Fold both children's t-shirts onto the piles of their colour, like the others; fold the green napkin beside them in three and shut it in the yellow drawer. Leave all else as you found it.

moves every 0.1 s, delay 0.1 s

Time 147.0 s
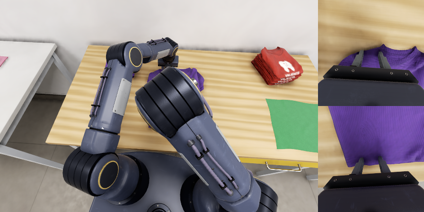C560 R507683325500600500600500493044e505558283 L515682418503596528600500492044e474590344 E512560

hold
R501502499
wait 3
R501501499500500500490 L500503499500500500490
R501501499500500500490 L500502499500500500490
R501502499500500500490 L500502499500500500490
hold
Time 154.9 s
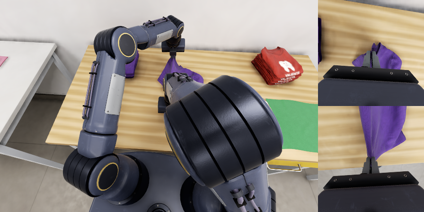C560 R515650321500600500600500492003e518539261 L522651415511595531599491492004e470572337 E512560

R504472497 L505472497501500497500
R503473497 L504471497502499497500
R501473497 L501471497502499496500
R499472496 L499470497501500496500
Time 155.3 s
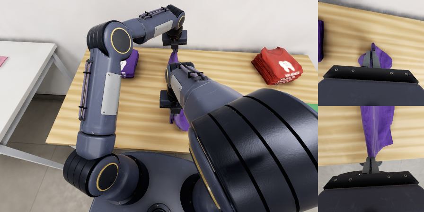C560 R516639320500600500600500492003e523536254 L524639415515593533599487493004e468566334 E512560

R496473497 L496472497501500496500
R495473497e504497488 L495472497502500496500
R493473497e503498489 L494472497502499495500
R493473497e504498490 L494471497501499495500
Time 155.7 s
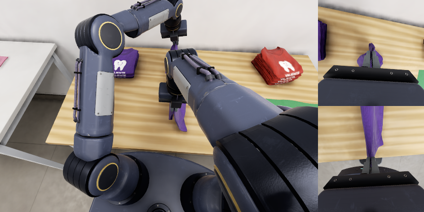C560 R515627319501600500600499492003e526534249 L522627414520592535598481493004e463561330 E512560

R493473498 L493472497501500496500
R493473498 L493471498501500496500
R493474497 L494472498502500496500
R493473497 L494471498502499496500
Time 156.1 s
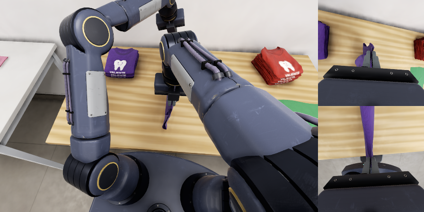C560 R511614319501600500600499492003e528533246 L519614413527589537596474493004e459556327 E512560

R494473497 L494472497501499496500
R494473497 L494472497501500496500
R494476497 L495475497501500496500e489496496
R494479497 L495477498501500496500
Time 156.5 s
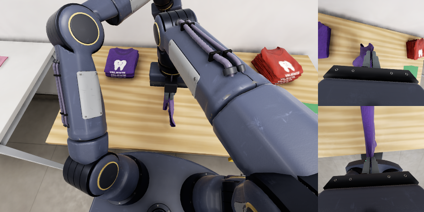C560 R508604318501600500600499492003e531532244 L516604413531587538595469493004e454553324 E512560

R496484497e498501498 L496482499501499497500
R498489498 L498488498
R499494499 L500494498501500499500
hold
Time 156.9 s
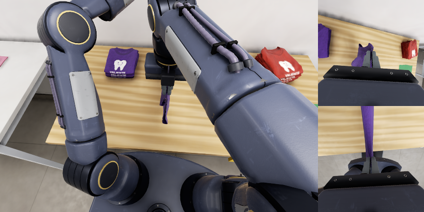C560 R507598318501600500600499493003e530532243 L515597412534586539594466493004e453552323 E512560

L500499499
hold
hold
hold
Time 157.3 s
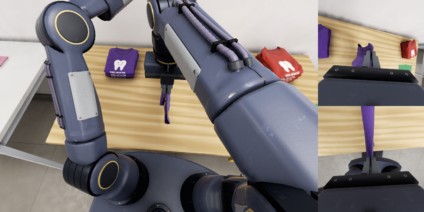C560 R507598318501600500600499492003e530532243 L515597412534585540594465493004e453552323 E512560

hold
hold
hold
hold
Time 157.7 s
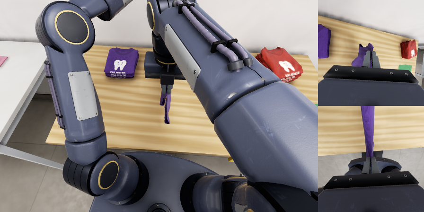C560 R507598318501600500600499492003e530532243 L515597412534585540594465493004e453552323 E512560

hold
hold
hold
hold
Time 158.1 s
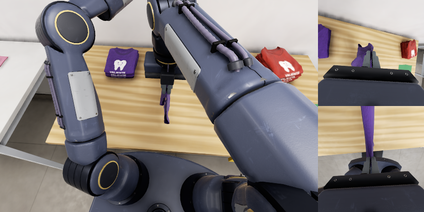C560 R507598318501600500600499492003e530532243 L515597412534585540594466493004e453552323 E512560

hold
hold
hold
R503503498 L502502498
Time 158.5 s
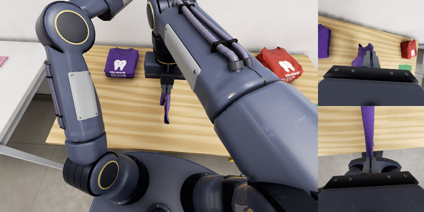C560 R507598318501600500600499492003e530532243 L515597412534585540594466493004e453552323 E512560

R505507498 L505506498
R508511498500500501500 L508510498
R510514498 L511512499
R512515498 L513514498
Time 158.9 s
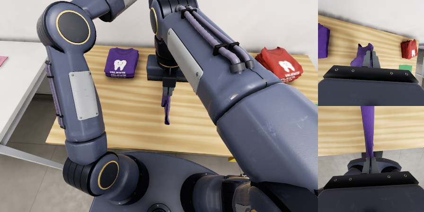C560 R509602318500600500600500493003e532532243 L517600412534585540594465493004e454553324 E512560

R513514498 L513514498
R514514497 L513513497
R514514497 L514513498
R513513498 L514513498
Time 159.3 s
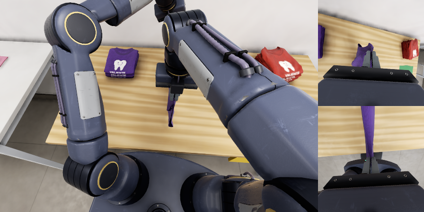C560 R514609317500600500600500493003e534531243 L523607412534585540594466493004e457554325 E512560

R514513498 L514513498
R514513498e502499501 L514513497
R514514497e501500501 L514513497
R514514498e502500502 L514513498500500499500
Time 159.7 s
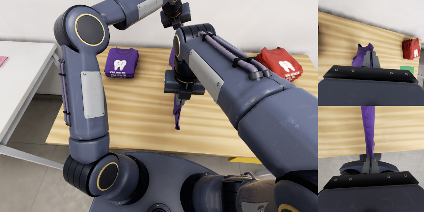C560 R520615317500600500600500493003e535531244 L529613411534585539594466493004e460556327 E512560

R514514498e503499503 L514514498
R514513498e503499504 L514514498
R514513498e503499504 L514513498
R514513498e503499504 L514513498
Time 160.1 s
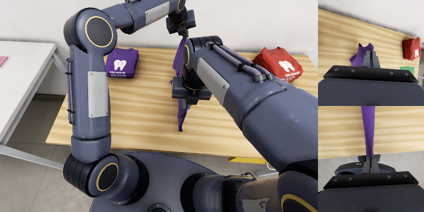C560 R526621316500600500600500492003e537531245 L534619411535585539593465493004e464559329 E512560

R514514497e502499505 L514513498
R514514497 L514513498
R514513498501500499500 L514512498500500499500
R514513498500500498500 L514513498
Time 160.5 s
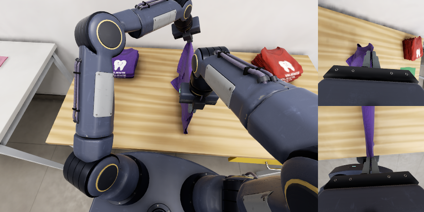C560 R532627316500600500600500492003e538530247 L540625410535585539593465493004e468561330 E512560

R514514498500500497500 L514512498
R514514498 L514513498
R514513498500500498500 L513512498501500499500
R514513498500500498500 L514513497
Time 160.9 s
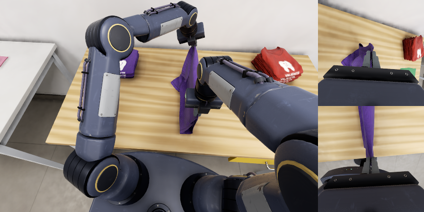C560 R538633315503600500600497493003e537531250 L546631410536585539593464493004e473564332 E512560

R514513498500500498500 L514512497
R514513498500500498500 L514512498
R514513497500500498500 L514512498
R513512497500500498500 L512511498500500499500
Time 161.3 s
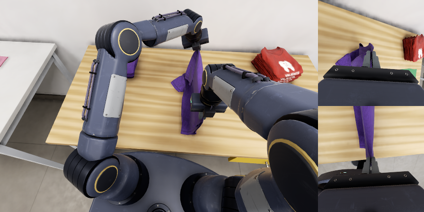C560 R544639315506600500600494493003e536531254 L552636409536584540593463493004e478568333 E512560

R511510498500500498500 L511510498
R508507499 L508507499
R505505499500500499500 L505504499
L502501499
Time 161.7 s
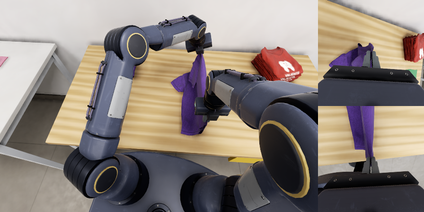C560 R548643314508600499599492493003e536532257 L557641409537584540593463493004e480570333 E512560

R501500499
R500499499
hold
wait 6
R497502499500500498500 L497502499
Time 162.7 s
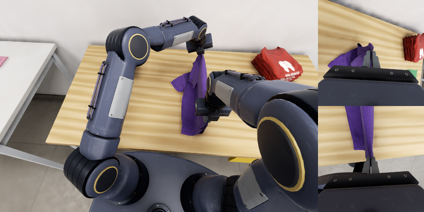C560 R549644314508600499599492493003e536532257 L557641409537584540593463493004e481571333 E512560

R494505499500500497500 L494505499499500499500
R490507499500500496500 L490507499
R488509499500500495500 L489509499498501498500
R488511500500500494500 L488510500498501498500
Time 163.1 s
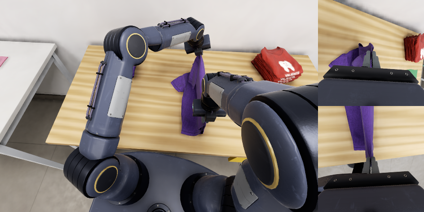C560 R546646314513599499599487493003e529534259 L554644409538584538592462493004e477571335 E512560

R488511501500500494500e471512506 L487511500498501498500
R488510500500500494500 L487511500499501498500
R488510499500500494500 L487511499499501497500
R488511499499500494500 L488510499498501497500
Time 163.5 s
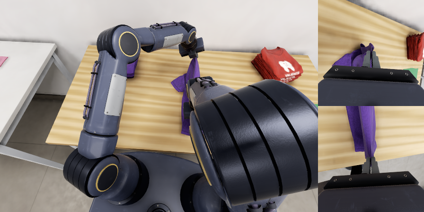C560 R541651315522598499597478493003e517539260 L549649410541584536591459493004e472572337 E512560

R488511500499500494500 L488510500
R488511500500500495500 L488511500498500499500
R488510500500500495500 L488511499498501498500
R488510500500500494500 L488510499498501497500
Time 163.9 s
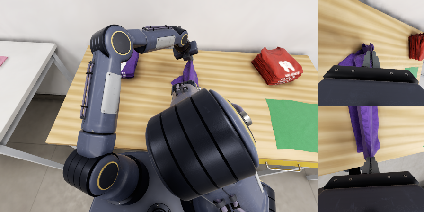C560 R536656315530595498595470493003e508545262 L544654410544584533589456493004e467575339 E512560

R489510500500501494500 L487510500
R488510500500500495500 L487510500499501498500
R488510500500500495500 L488511500498501498500
R488510500500500495500 L488511499498501497500
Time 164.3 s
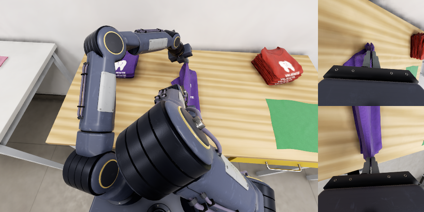C560 R531660316538593498592462493003e499552262 L538658410547583530588453493004e461577341 E512560

R488510499499500496500 L488510499499501497500
R488510499499500496500 L487510500499500497500
R488510500500500496500 L488510500498500498500
R487510500500500495500 L487510499498501498500
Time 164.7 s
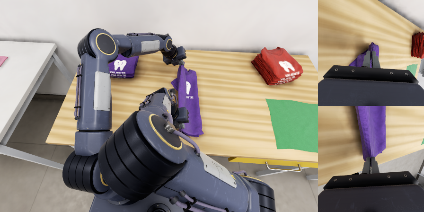C560 R526665316544590497590456493003e493559262 L533663410551581528586449494004e455581343 E512560

R487510500500500496500 L488510499499501497500e482515505
R488510500500500496500 L487510500499501497500
R488510500500500496500 L487510500499501497500
R488510500500500496500 L488509500498501497500
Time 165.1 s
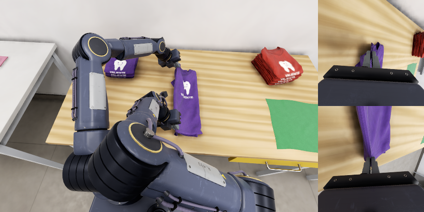C560 R520669317549587497587450493003e487566261 L527668411554580525584446493004e447586344 E512560

R488509500500500496500 L488510499498501498500
R488509500500500496500 L487510500499501498500
R487509500500500496500 L487509499499501498500
R487509500500500497500e490518499 L487509499
